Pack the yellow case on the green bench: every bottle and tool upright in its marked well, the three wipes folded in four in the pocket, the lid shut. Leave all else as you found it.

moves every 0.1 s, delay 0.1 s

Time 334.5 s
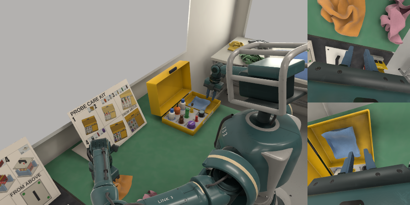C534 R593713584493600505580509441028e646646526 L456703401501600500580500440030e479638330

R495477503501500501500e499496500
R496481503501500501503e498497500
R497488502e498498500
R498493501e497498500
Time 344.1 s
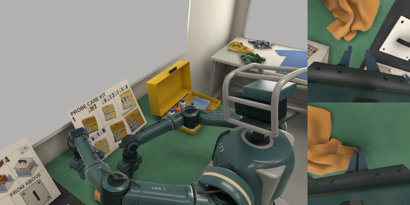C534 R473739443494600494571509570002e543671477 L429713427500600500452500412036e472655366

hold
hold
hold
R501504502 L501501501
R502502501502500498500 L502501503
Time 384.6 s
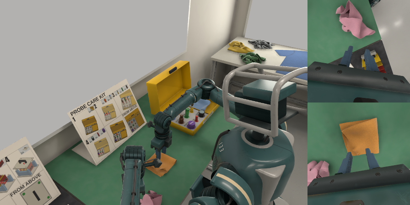C534 R510719462500600500559500580037e565654511 L485699389500600500522500403033e489650315

R502505499
R502509497
R503513496
R505518493
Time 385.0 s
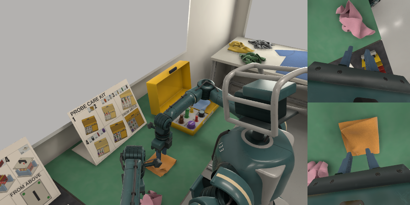C534 R510722461500600500559500580037e565656511 L485699389500600500522500403033e489650315

R506521492
R505522493e497508498
R504521494
R503517495
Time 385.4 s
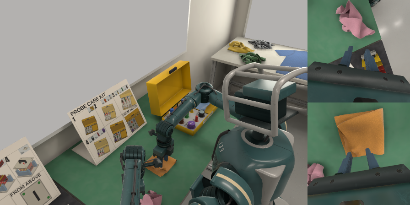C534 R513731458500600500559500580037e563660510 L485698389500600500522500403033e489649315

R501513496
R499509496
R498507495
R497504493
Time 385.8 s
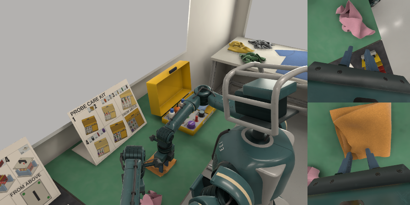C534 R513736456500600500559500580037e562663509 L485699389500600500522500403033e489649315

R496501491
R495500490
R496500489
R496500490500500500497
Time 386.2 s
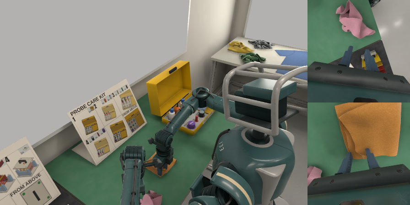C534 R511737452500600500560500580037e559664506 L485699389500600500522500403033e489649315

R496500490
R496501491
R497501493
R498502495
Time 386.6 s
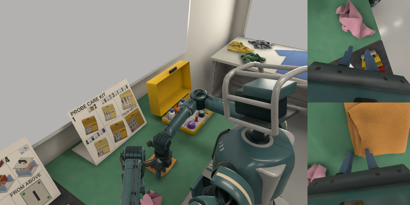C534 R509737447500600500559500580034e557665503 L485699389500600500522500403033e489649315

R499502496
R500497497
R500492499
R500487501e500490501
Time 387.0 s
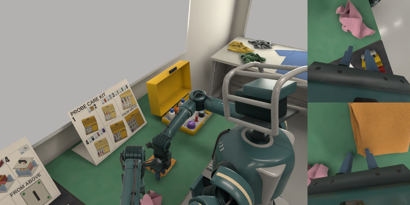C534 R509736446500600500559500580034e556664502 L485699389500600500522500403033e489649315

R501486504
R504487512
R506489520
R508492526
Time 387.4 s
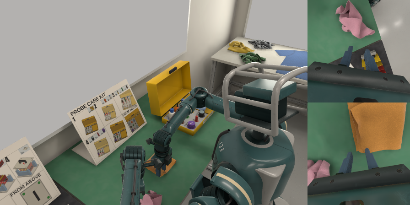C534 R510731450500600500559500580034e559660506 L485699389500600500522500403033e489650315

R509494528
R509494529
R509494528
R508494528
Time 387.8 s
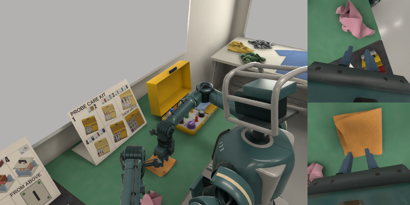C534 R514728462500600500559500580034e568659515 L485699389500600500522500403033e489650315

R508495526
R507496522e515495510
R506497518e513494508
R504497512
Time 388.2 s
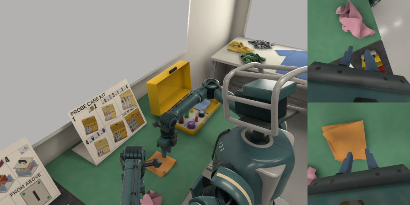C534 R518726473500600500559500580034e576657520 L485699389500600500522500403033e489650315

R502498507
hold
R500500501
hold
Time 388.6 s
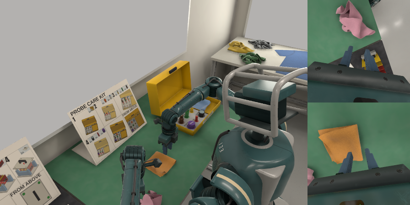C534 R518725475500600500559500580034e577657521 L485699389500600500522500403033e489650315

hold
R500502500
R499503500
R498506500499500500500
R497508500498500501500
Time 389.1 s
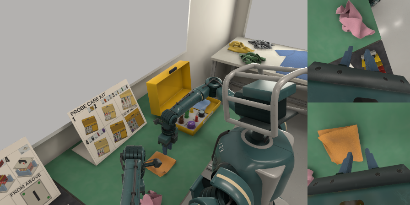C534 R518726476500600500559500580034e577658520 L485699389500600500522500403033e489650315

R496511501498500502500
R495513501498500502500
R496514500498500501500
R497512500
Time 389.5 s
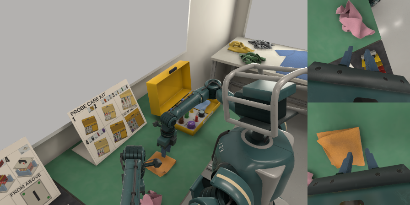C534 R516732476498600497559504580034e577661521 L485699389500600500522500403033e489650315

R499510500499500501500
R499509500
R500508500
R500508500
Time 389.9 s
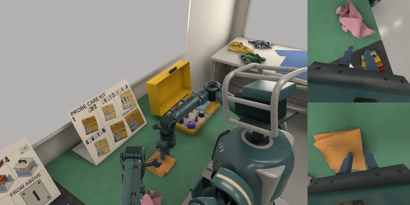C534 R516736476497600496559505580034e577664521 L485699389500600500522500403033e489650315

R500507500
R500505500
R500503500
R500503500500500500494
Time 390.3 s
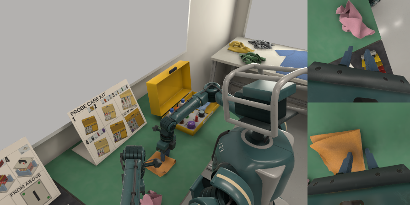C534 R516738476497600496559505580034e577665521 L485699389500600500522500403033e489650315

R499502499
R498502497500500500486
R498502497
R498503497499500500490
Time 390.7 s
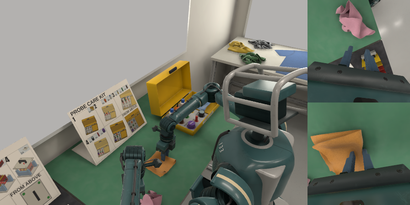C534 R515738475496600496559506580021e576665520 L485699389500600500522500403033e489650315

R497503496498500501500
R497503495498500502493
R497503495497500502493
R497503496497500502500
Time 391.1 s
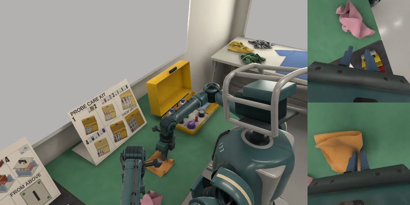C534 R514738474494600493559509580008e577666521 L485699389500600500522500403033e489650315

R498504496497500501500
R498504497498499501500
R499503498
hold
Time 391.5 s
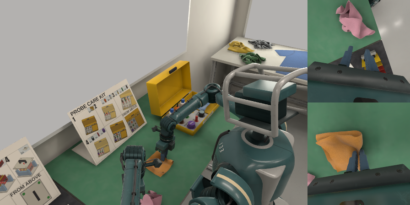C534 R514738473492599490559512580007e577667521 L485699389500600500522500403033e489650315

hold
R499502498
R499499498500500499500
R499495498502500498500
R499490499503501498500e491488495
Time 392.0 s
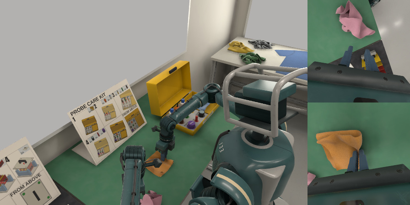C534 R513736472494599491559511580004e576666520 L485699389500600500522500403033e489650315

R498484498504501498500e491484494
R497479496504500497500e490486493
R496478495503500497500
R496477494503500498500
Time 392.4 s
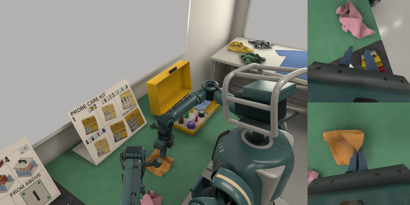C534 R512728471498600497560504580004e572660518 L485698389500600500522500403033e489650315

R496477494
R497476495502500499500
R498476497
R500476498501501499500
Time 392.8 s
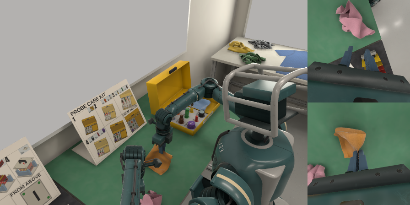C534 R511718469499600499560501580004e570654515 L485699389500600500522500403033e489650315

R502476501501502499500
R503477503501503500500
R505478504500503500500e507485502
R505479504500503500500e507486502
